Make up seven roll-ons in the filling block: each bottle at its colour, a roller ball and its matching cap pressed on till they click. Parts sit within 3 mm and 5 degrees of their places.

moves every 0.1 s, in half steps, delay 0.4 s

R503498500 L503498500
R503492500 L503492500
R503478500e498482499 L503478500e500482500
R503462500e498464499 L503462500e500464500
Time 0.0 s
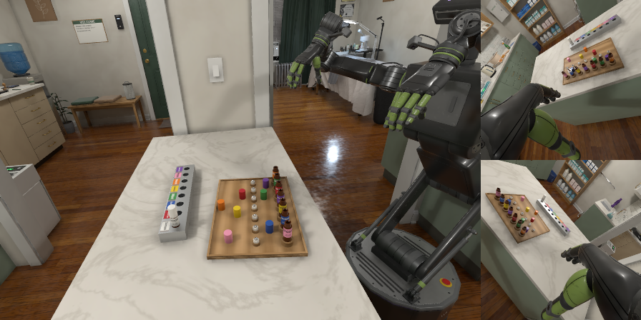C527 R557551496501600500408501460096t515488623i521606624m504606625r487607622l472604602e596540570 L598557401500600500592500540096t515512623i521394624m504394625r487393622l472396602e667532354

R504450498e498454499 L503450500e500454500
R504448498e500454497 L503450500e499456502
R503452500e500458497 L503454500e499460502
R503462500e498464499 L504462498e500464500
R503474500e500468503 L503472500e501468496
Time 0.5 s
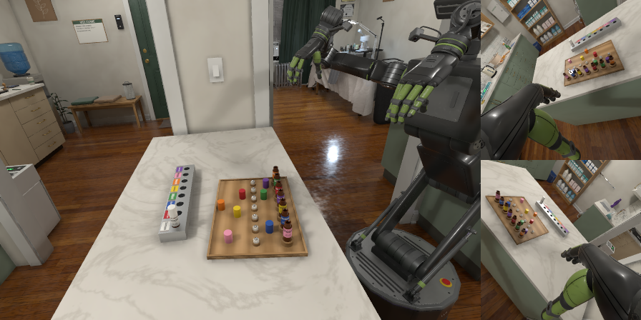C527 R557544496501600500408501460096t515488623i521606624m504606625r487607622l472604602e596534569 L598550401500600500592500540096t515512623i521394624m504394625r487393622l472396602e667525354

R503488500e502482504
hold
hold
hold
hold
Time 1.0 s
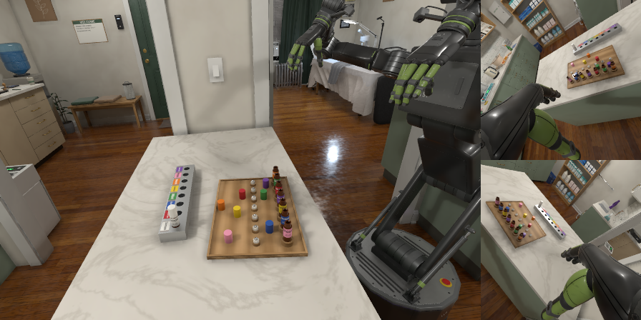C527 R557535496501600500408501460096t515488623i521606624m504606625r487607622l472604602e596525569 L598541401500600500592500540096t515512623i521394624m504394625r487393622l472396602e667516354

B501501500
B505504500
B513509500
B522515500
B530520500
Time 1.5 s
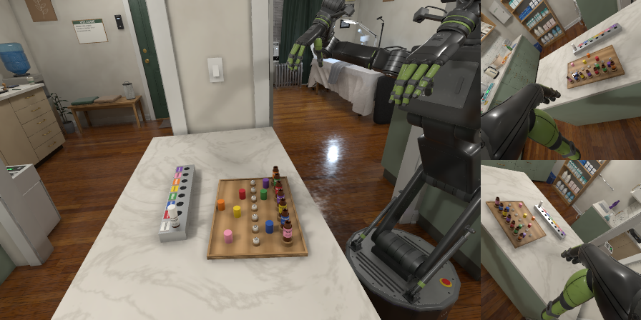C527 R557535496501600500408501460096t515488623i521606624m504606625r487607622l472604602e596525570 L598541401500600500592500540096t515512623i521394624m504394625r487393622l472396602e667516354

B536525501
L498502493 B542530501
B547533500
B551535500
B554537500
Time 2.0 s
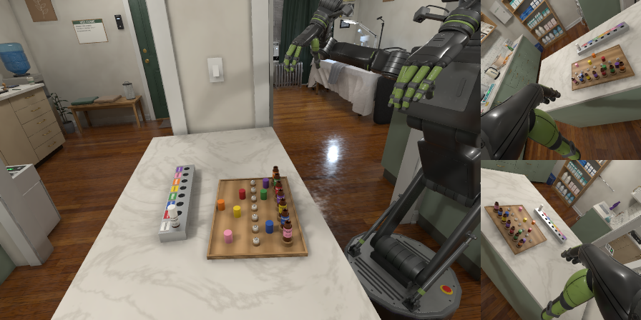C527 R549535483501600500408501460096t515488623i521606624m504606625r487607622l472604602e587524556 L590541388500600500592500540096t515512623i521394624m504394625r487393622l472396602e659516340

B555538501
B555539501
B554538500
B552536500
B549533501
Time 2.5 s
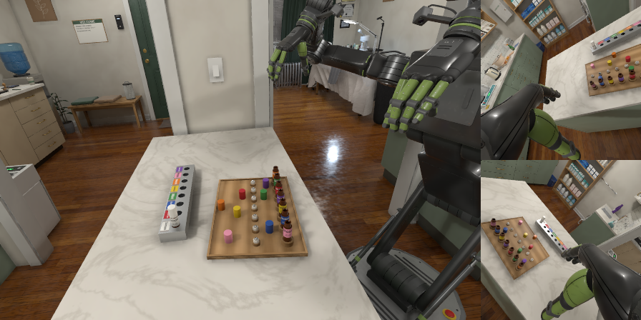C527 R531535453501600500408501460096t515488623i521606624m504606625r487607622l472604602e569525527 L572542359500600500592500540096t515512623i521394624m504394625r487393622l472396602e641516311

B544530501
B538526500
B531522500
B523517500
B515511500
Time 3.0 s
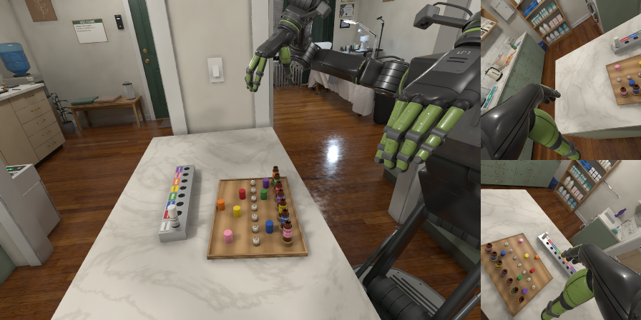C527 R513535423501600500408501460096t515488623i521606624m504606625r487607622l472604602e552525498 L555542329500600500592500540096t515512623i521394624m504394625r487393622l472396602e624516282

B508505500
hold
hold
hold
hold
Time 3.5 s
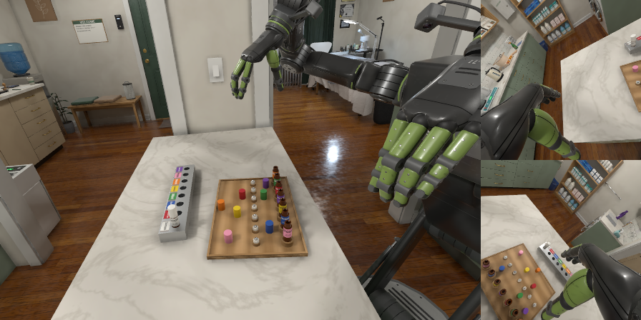C527 R507535411501600500408501460096t515488623i521606624m504606625r487607622l472604602e545525486 L548542317500600500592500540096t515512623i521394624m504394625r487393622l472396602e617516270

hold
hold
hold
hold
hold
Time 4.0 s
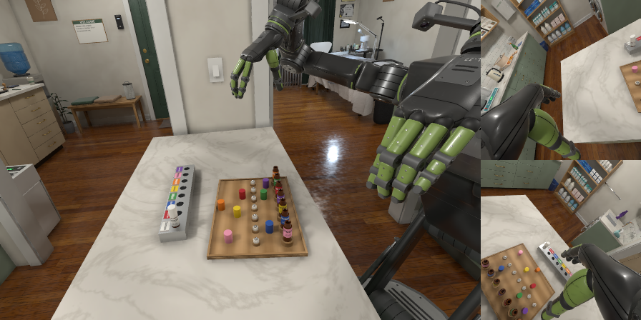C527 R507535412501600500408501460096t515488623i521606624m504606625r487607622l472604602e545525486 L548541318500600500592500540096t515512623i521394624m504394625r487393622l472396602e617516270

R503498500 L503498500
Ri501500500r500487501l500497502
Ri502500500m501500500r500460494l502476507
Ri502500500m502500500r502439468l506444494
Rm502500500r503450451l507439465
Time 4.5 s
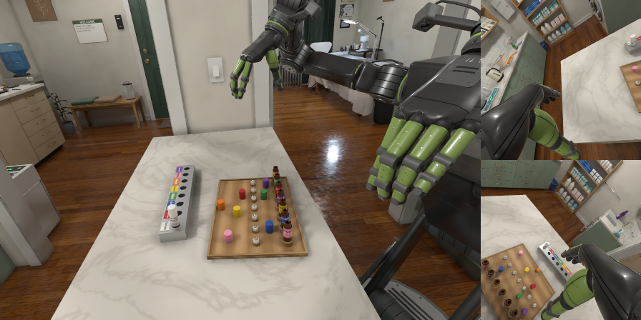C527 R506535412501600500408501460096t515488623i521606624m504606625r487607622l472604602e545525486 L548541318500600500592500540096t515512623i521394624m504394625r487393622l472396602e617516270

Rr502477453l504463454
Rr501496475l501491465
Rr500500491l500501488
Rt500502501i501497501m500498500l501501495
R506504487500502500500t500512501i500485501m500488500r500500499
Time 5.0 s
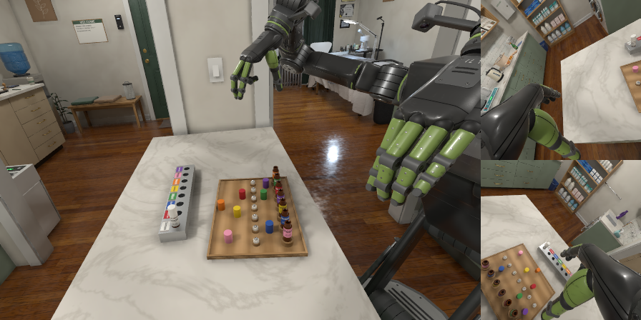C527 R506535412501600500408501460096t515488623i523606624m506606625r490541582l478540584e545525486 L548542318500600500592500540096t515512623i521394624m504394625r487393622l472396602e617516270

R512512471499504502500t500511501
R516534453500504503500t500513501i500489500m500488500
R519558440500506503500t500512500i500490500m500488500
R522574433499506502500t500512500i500489500m500488500
R522580433499506502500t500507500i500496500m500493500
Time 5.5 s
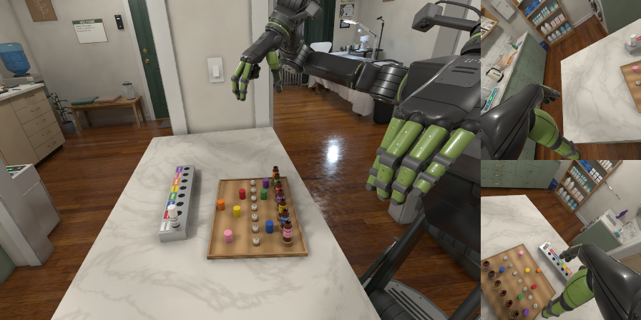C527 R507537409501600499408500461082t515497624i523592626m506597625r490540566l479539560e543525484 L548542318500600500592500540096t515512623i521394624m504394625r487393622l472396602e617516270

R522582433499506502500t500509500i500497500m500496500r500500499l500500499
R522584433499504502500t500503500i500498500m500496500r501500500
R521584434500504503500t500499500i501500500m500499500r500500501
R520584436500506503500t500510499i500493499m500493499r500500499l500500499e470524439
R521586437499506502500t500502500i500499500m500498500r499500500l500500501e474526434
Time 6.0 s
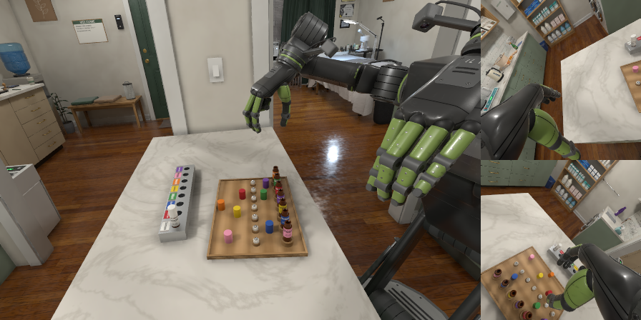C527 R512555393499600499406499466057t515511625i523582626m506583625r490540566l479539560e538527477 L548542318500600500592500540096t515512623i521394624m504394625r487393622l472396602e617516270

R520588439499506502500t500500499m500499500l500500501
R516586446499506502500t500495500
R514580455497504503500t500497500
R512566471499504502500
R507548485
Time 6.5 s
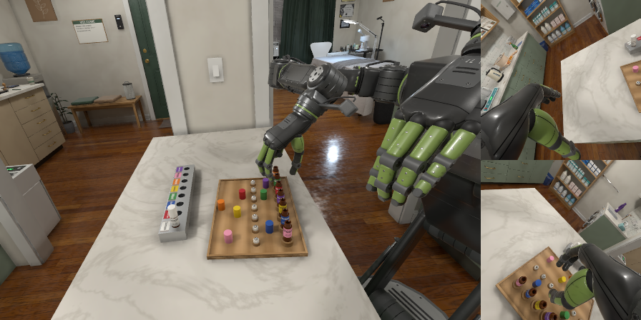C527 R517579375498600499404498471044t515518624i524578625m506578625r490540566l478539559e530534461 L548542317500600500592500540096t515512623i521394624m504394625r487393622l472396602e617516270

R504526495
hold
hold
hold
hold
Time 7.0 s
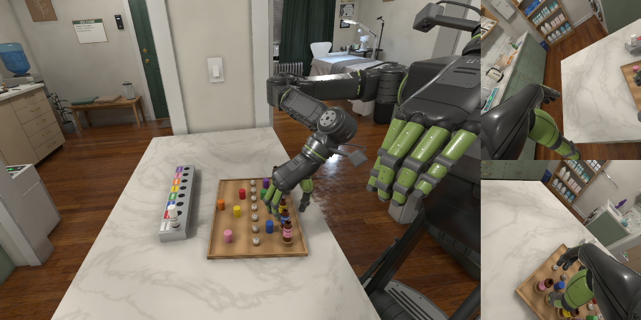C527 R520597366497600499403497474050t515514624i524579626m506579625r490540566l478539560e527544448 L548542317500600500592500540096t515512623i521394624m504394625r487393622l472396602e617516270

hold
R502496501
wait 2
R502512504t500503500i500497500m500498500
R502530507t500512500i500488500m500488500
R503544505t500512500i500488500
R500546503t500511500i500487500m500488500
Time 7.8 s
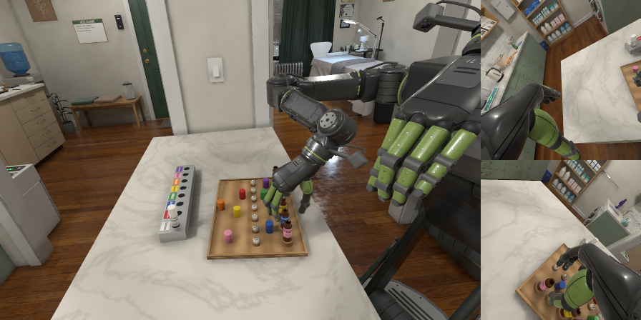C527 R520597366497600499403497474050t515514624i524579626m506579625r490540566l478539560e527544448 L548542317500600500592500540096t515512623i521394624m504394625r487393622l472396602e617516270

R500538500t500510500i500493500m500495500
R502526501t500505500i500494500m500495500
R503512500t500503500m500496500
R502504501t500501499i500497499m500498499
R503500503t501507498i499495498m500497498r500500498l501500498
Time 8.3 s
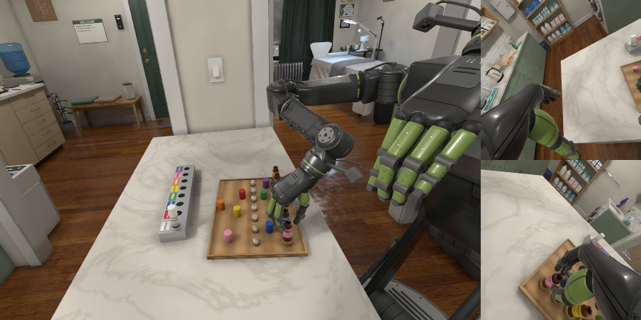C527 R519607367497600499403497474023t515527624i524565626m506566625r490540566l478539560e527549448 L548542317500600500592500540096t515512623i521394624m504394625r487393622l472396602e617516270

R503496503t501511497i499494498m500496498r500500497
R502476501499504502500t501512497l501501497
R495456506499508502500m500496499r500500497
R478448526500510500500t501511496i499493498m500495498r500500497l501500497
R456452549500510500500t501511497m500494498l500500498
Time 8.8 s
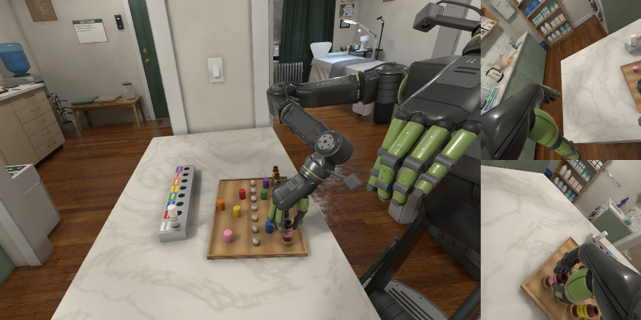C527 R520610367497600499403497474014t515532624i523560625m506562624r490540564l479539558e527551448 L548542317500600500592500540096t515512623i521394624m504394625r487393622l472396602e617516270

R439462567500510500500r500500497l500500498
R431472573500510500500l500500498
R427478575500510500500t501512496r500501497l500501498
R427482575500510500500
R428484573500510500500
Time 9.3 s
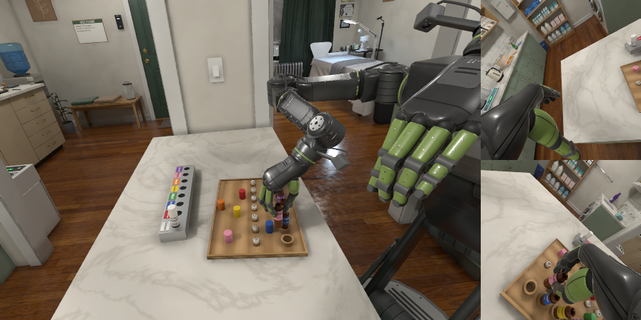C527 R513599374496600499402496482013t515532624i524560625m506562625r490540561l479540555e528546453 L548542317500600500592500540096t515512623i521394624m504394625r487393622l472396602e617516270

R430486574502510501500r500501498l500501498
R429486576502510501500
R427486575499510502500
R428488573499510502500r500502499
R430488574500510500500
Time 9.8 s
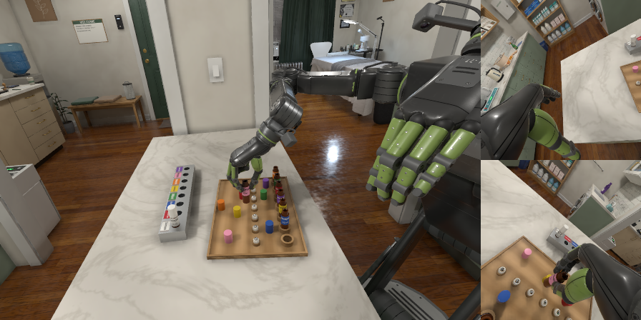C527 R490594397497600500400497492013t515532624i524560625m506561625r490541557l478541552e535542474 L548542318500600500592500540096t515512623i521394624m504394625r487393622l472396602e617516270

R430486574500510500500
R428486573500510503500
R428488573502510501500e502492501 Le499498502
R428488573500510500500
R430488572499510502500
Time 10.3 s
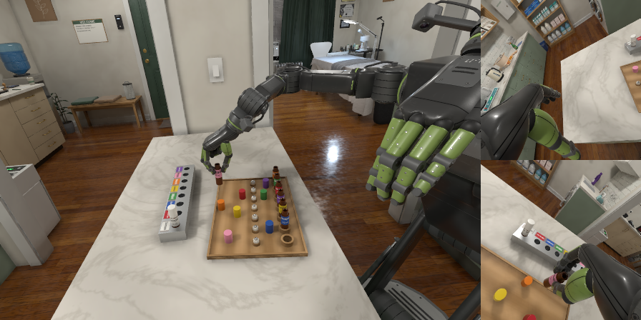C527 R470592417497600500400497501013t515532624i524560625m506561625r490543556l478542551e539542481 L548542318500600500592500540096t515512623i521394624m504394625r487393622l472396602e617516270

R431490570500510503500
R436494567502510501500
R444498560502510501500
R461506540
R476510522
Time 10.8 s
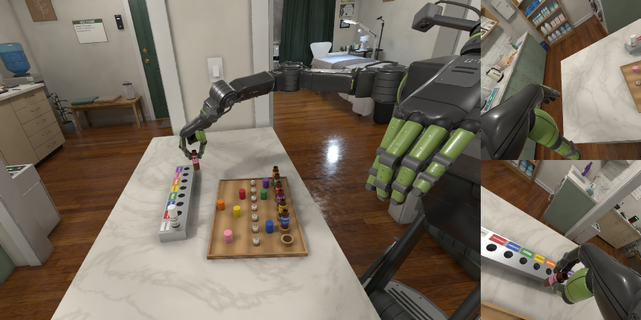C527 R452590436497600500401497510013t515532624i524560625m506561625r490543556l478542551e539541481 L548542318500600500592500540096t515512623i521394624m504394625r487393622l472396602e617516270

R491506511
R500498503
hold
hold
hold
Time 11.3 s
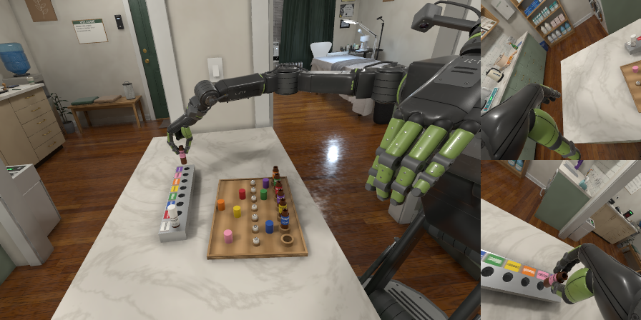C527 R439592448497600501401497515013t515532624i524560625m506561625r490543556l478542551e536542476 L547542318500600500592500540096t515512623i521394624m504394625r487393622l472396602e617516270

hold
R504496495
hold
hold
R504496498
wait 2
